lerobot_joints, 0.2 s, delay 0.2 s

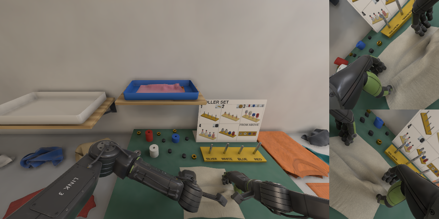R joints 78 81 -116 128 -158 41 -108, 370 -301 15, 0 1 -100, 99 15 1, 44, tips 15 18 124, 20 76 125, 4 78 125, -12 76 122, -28 78 109. L joints 74 -1 -109 103 31 -83 104, 374 -114 15, 3 -1 -100, -98 21 -3, 49, tips 15 -16 124, 21 -80 125, 4 -80 125, -13 -80 122, -27 -82 110. Torso joints 469. Base. Head 0 32. Camera 109 -1 612, 85 0 -52, 0 -100 0
{"right_j1.pos": 77.8, "right_j2.pos": 80.6, "right_j3.pos": -116.3, "right_j4.pos": 127.5, "right_j5.pos": -157.9, "right_j6.pos": 41.3, "right_j7.pos": -107.6, "right_grip.pos": 46, "right_thumb_x.pos": 15.2, "right_thumb_y.pos": 17.9, "right_thumb_z.pos": 123.8, "right_index_x.pos": 20.5, "right_index_y.pos": 75.9, "right_index_z.pos": 124.7, "right_middle_x.pos": 4.1, "right_middle_y.pos": 77.6, "right_middle_z.pos": 124.6, "right_ring_x.pos": -12.4, "right_ring_y.pos": 75.7, "right_ring_z.pos": 121.7, "right_little_x.pos": -27.6, "right_little_y.pos": 77.7, "right_little_z.pos": 109.2, "left_j1.pos": 74.3, "left_j2.pos": -0.6, "left_j3.pos": -109.4, "left_j4.pos": 103.0, "left_j5.pos": 31.1, "left_j6.pos": -83.0, "left_j7.pos": 104.2, "left_grip.pos": 51, "left_thumb_x.pos": 14.9, "left_thumb_y.pos": -16.2, "left_thumb_z.pos": 124.1, "left_index_x.pos": 21.2, "left_index_y.pos": -79.9, "left_index_z.pos": 125.3, "left_middle_x.pos": 3.9, "left_middle_y.pos": -80.3, "left_middle_z.pos": 125.1, "left_ring_x.pos": -12.6, "left_ring_y.pos": -80.3, "left_ring_z.pos": 121.9, "left_little_x.pos": -27.4, "left_little_y.pos": -82.4, "left_little_z.pos": 109.5, "t1.pos": 469.1, "forward.pos": 0.0, "left.pos": 0.0, "turn_left.pos": 0.0, "pan.pos": 0.1, "tilt.pos": 31.5}

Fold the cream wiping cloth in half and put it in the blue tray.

{"right_j1.pos": 77.3, "right_j2.pos": 80.0, "right_j3.pos": -116.3, "right_j4.pos": 126.8, "right_j5.pos": -159.3, "right_j6.pos": 41.0, "right_j7.pos": -106.5, "right_grip.pos": 32, "right_thumb_x.pos": 15.1, "right_thumb_y.pos": 18.2, "right_thumb_z.pos": 123.9, "right_index_x.pos": 21.5, "right_index_y.pos": 76.1, "right_index_z.pos": 125.3, "right_middle_x.pos": 4.1, "right_middle_y.pos": 78.0, "right_middle_z.pos": 124.7, "right_ring_x.pos": -13.3, "right_ring_y.pos": 74.6, "right_ring_z.pos": 121.7, "right_little_x.pos": -26.6, "right_little_y.pos": 76.6, "right_little_z.pos": 109.2, "left_j1.pos": 73.9, "left_j2.pos": -0.5, "left_j3.pos": -110.0, "left_j4.pos": 103.3, "left_j5.pos": 30.2, "left_j6.pos": -83.2, "left_j7.pos": 104.8, "left_grip.pos": 67, "left_thumb_x.pos": 15.2, "left_thumb_y.pos": -4.2, "left_thumb_z.pos": 124.7, "left_index_x.pos": 21.2, "left_index_y.pos": -84.8, "left_index_z.pos": 125.3, "left_middle_x.pos": 3.8, "left_middle_y.pos": -84.8, "left_middle_z.pos": 125.1, "left_ring_x.pos": -12.6, "left_ring_y.pos": -85.2, "left_ring_z.pos": 121.9, "left_little_x.pos": -27.4, "left_little_y.pos": -87.5, "left_little_z.pos": 109.5, "t1.pos": 468.7, "forward.pos": 0.1, "left.pos": 0.0, "turn_left.pos": 0.0, "pan.pos": 0.3, "tilt.pos": 31.6}
